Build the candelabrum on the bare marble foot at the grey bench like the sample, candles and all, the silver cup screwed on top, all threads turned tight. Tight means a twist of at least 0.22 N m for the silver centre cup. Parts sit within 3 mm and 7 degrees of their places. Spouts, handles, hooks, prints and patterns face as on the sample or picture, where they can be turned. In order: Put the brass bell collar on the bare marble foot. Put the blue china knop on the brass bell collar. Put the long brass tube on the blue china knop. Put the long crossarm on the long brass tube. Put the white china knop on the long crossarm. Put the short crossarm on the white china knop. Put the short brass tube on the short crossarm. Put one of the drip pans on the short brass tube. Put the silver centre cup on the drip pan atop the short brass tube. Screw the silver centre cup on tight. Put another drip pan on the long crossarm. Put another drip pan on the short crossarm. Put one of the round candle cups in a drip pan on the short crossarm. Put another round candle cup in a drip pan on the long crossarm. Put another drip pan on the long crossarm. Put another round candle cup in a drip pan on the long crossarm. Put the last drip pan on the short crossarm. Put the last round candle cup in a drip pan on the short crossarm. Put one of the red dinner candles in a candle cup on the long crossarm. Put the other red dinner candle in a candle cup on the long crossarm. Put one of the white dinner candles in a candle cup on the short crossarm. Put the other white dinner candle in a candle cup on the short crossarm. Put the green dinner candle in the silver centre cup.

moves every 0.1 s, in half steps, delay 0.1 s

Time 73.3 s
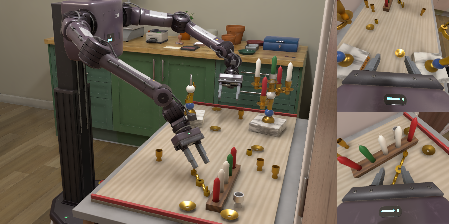C520 R533664558546571447424500435046e437571599 L573645697482566427403500523070e516565779

R495518481
R498508494
hold
R497498503500500500500
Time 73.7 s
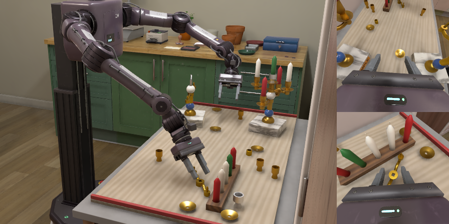C520 R533668554546570446424500435046e438574600 L573644697482566427403500523070e516564779

hold
hold
R498496501
R498500501
R499506503
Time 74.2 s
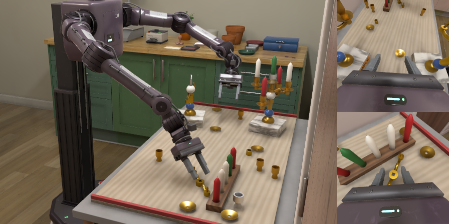C520 R533668554546570446424500435046e438574601 L573644697482566427403500523070e516565779

R497518503
R497526503
R497526503
R499520503
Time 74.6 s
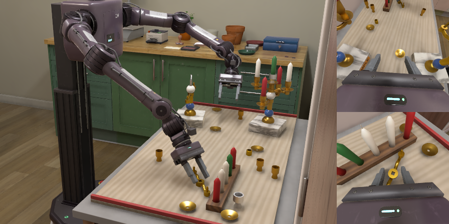C520 R532673554546571446424500435046e439577603 L573644697482566427403500523070e516565779

R498510501
hold
hold
R496496501500500500475
hold
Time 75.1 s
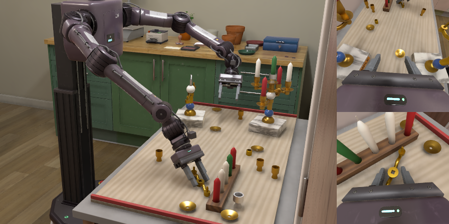C520 R532675554546571446424500435046e440578603 L573644697482566427403500523070e516565779

hold
hold
hold
hold
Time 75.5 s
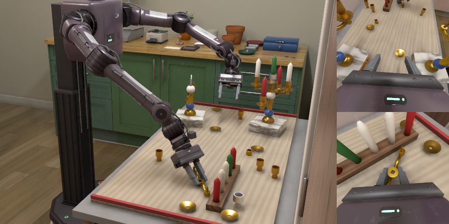C520 R532675554546571446424500435029e440578603 L573644697482566427403500523070e516565779

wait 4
R497496503
hold
hold
R500484504
R499470509
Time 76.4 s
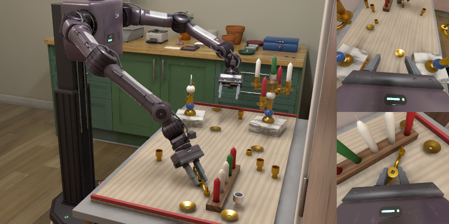C520 R532674554546571446424500435029e440578603 L573644697482566427403500523070e516565779

R502454527499498498500
R502444551500494500500e489464483
R506442575500486500500e489460483
R506446592500480500500
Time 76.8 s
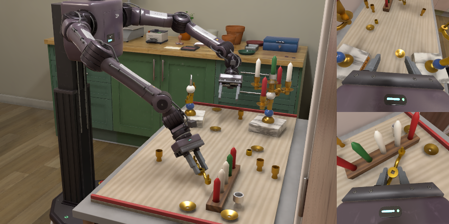C520 R534664564549571449428500431029e435570598 L573644697482566427403500524070e516565779

R504450599500476500500
R502448600500474500500
R500450601500476500500
R499448601500476500500
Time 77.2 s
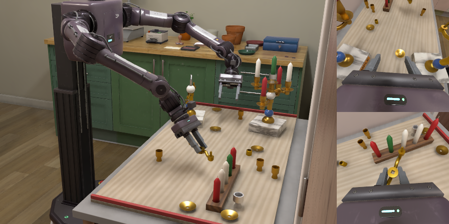C520 R534652589558571460444500417029e430563595 L573644697482566427403500524070e516565779

R498446600500474500500
R497446598499474498500e496476495
R495446598499474498500e504476500 Le501506487
R493448599500474500500
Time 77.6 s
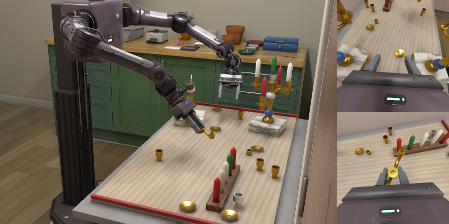C520 R534641610565570472461500408029e428558594 L573644697482566427403500523070e516565779

R493450599500474500500
R493450599500474500500
R493450599500474500500
R492452602500474500500
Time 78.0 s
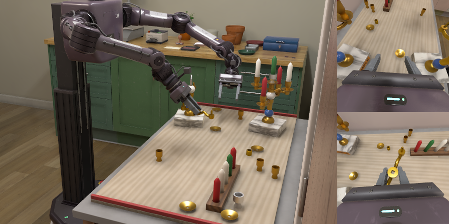C520 R533631629569570484478500403029e429555594 L573644697482566427403500523070e516565779

R493454604500474500500e531480514
R493456604500474500500e536480516
R493458604500474500500e540482519
R491460604500474500500e543484522
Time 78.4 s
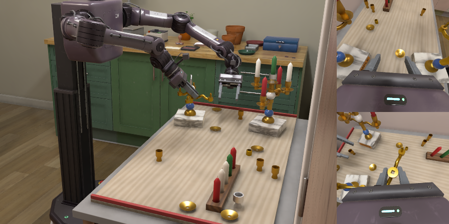C520 R532622652571571498497500400029e435551597 L573644697482566427403500523070e516565779

R494462605500474500500e542484526
R494466605500474500500e546490529
R494470607502472499500e547486533
R494472605502474499500
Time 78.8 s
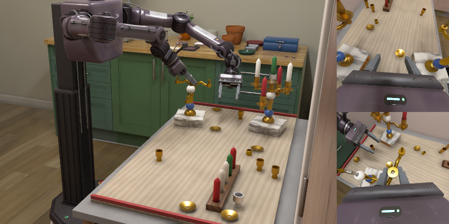C520 R531615678569571514520500402029e445547603 L573645697482566427403500524070e516565779

R494474607499480498500
R494478605499488498500
R496486596
R498492582
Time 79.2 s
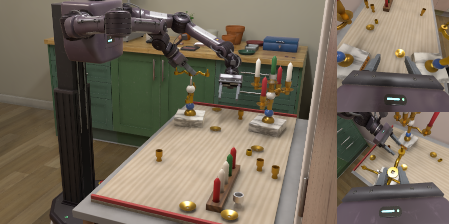C520 R531611700568570519528499404029e458545615 L573644697482566427403500523070e516565779

R496496557
R495500532
R495500510
R496498501
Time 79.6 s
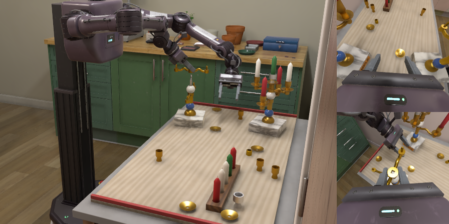C520 R531612707568570519528499404029e464545623 L573644697482566427403500523070e516565779

hold
hold
hold
hold
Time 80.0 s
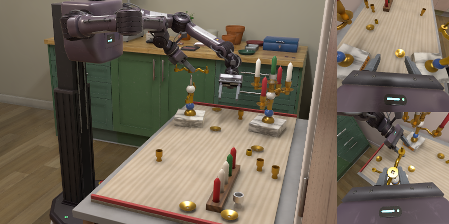C520 R531612707568570519528500404029e464545623 L573644697482566427403500524070e516565779

R497498497
R496498495
hold
hold
hold
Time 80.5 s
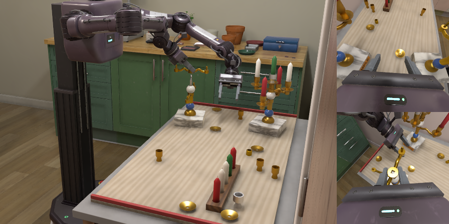C520 R531612707568570519528500404029e464545622 L573644697482566427403500523070e516565779

R497506499
R497516499
R497524499
R497526499
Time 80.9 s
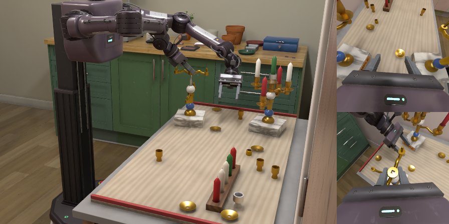C520 R531615707568570519528500404029e464547623 L573644697482566427403500523070e516565779

R495528498e504514500
R496528500e503512501
R496534500e503516501
R496538500
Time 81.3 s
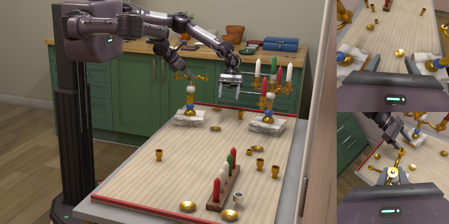C520 R531624706569570519527499404029e465550623 L573644697482566427403500523070e516565779

R496534500501500502500
R496520500
R496510501
R496502501500500500490
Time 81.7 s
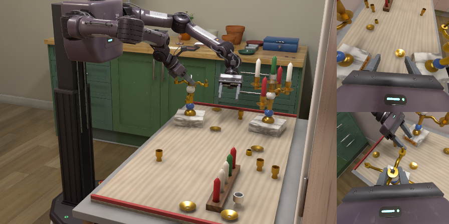C520 R531628706568571519527500404029e465553623 L573645697482566427403500523070e516565779

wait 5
R496498501500500500513
hold
hold
hold
